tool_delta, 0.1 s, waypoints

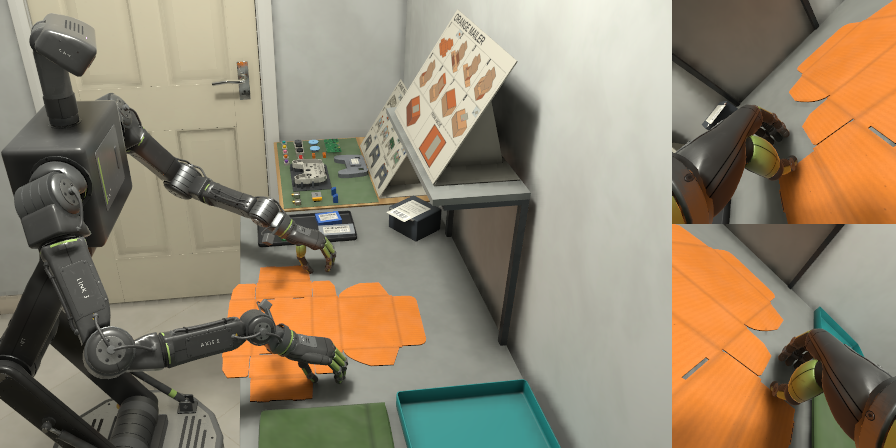R -37 1070 1115, 21 98 2, 96 -21 17, 35, tips 15 22 124, 21 72 125, 4 72 125, -12 73 122, -28 74 109. L -62 1071 1535, 21 98 -1, -98 21 6, 32, tips 16 -25 124, 21 -72 125, 4 -72 125, -12 -73 122, -28 -74 109. Base. Camera 1850, -1 52 86, 100 1 0

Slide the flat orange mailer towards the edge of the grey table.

R515471498500498502501t500499500i500500500m500500500r500500500l500500500 L494545498499501502506t499506500i500500501m500500501r500500500l500499500 B500500500
